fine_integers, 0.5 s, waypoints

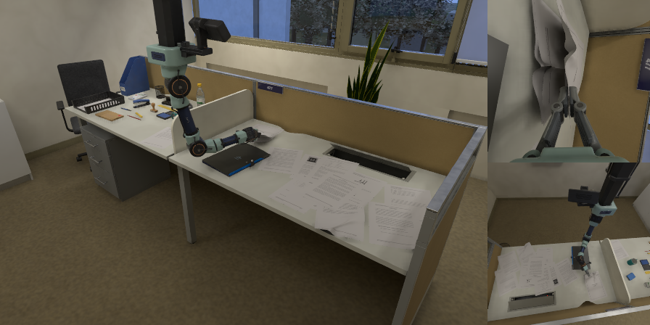R 79 515 807, -41 82 -41, -18 37 91, 1. Base. Camera 1316 -1011 1703, -58 65 -49, 76 65 -2
7866,51498,80746,5517,-23820,-15371,146,0,0,0

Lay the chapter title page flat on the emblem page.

7993,51621,80559,5571,-23648,-15456,1635,40,-11,0
